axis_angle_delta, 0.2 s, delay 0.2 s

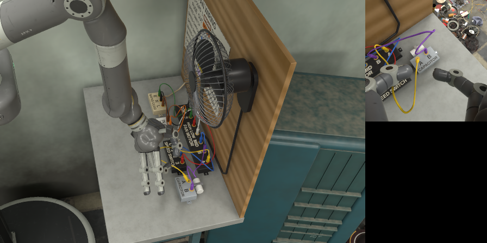R 564 -219 147, 48 -39 -79, -71 -70 -9, 34, tips 0 -36 163, 30 123 159, 0 21 158, -30 124 158. Base. Camera 223 -959 1211, 30 62 -73, 93 -37 7

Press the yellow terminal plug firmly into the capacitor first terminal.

position: 0.8 1.9 -1.8; rotation: -0.72 0.00 0.69 8.3; gripper: 2.2; thumb: 0.0 1.1 -0.5; index: 0.0 0.2 -0.3; middle: 0.0 -0.1 0.2; ring: 0.0 0.2 -0.1
base: 0.0 0.0 0.0
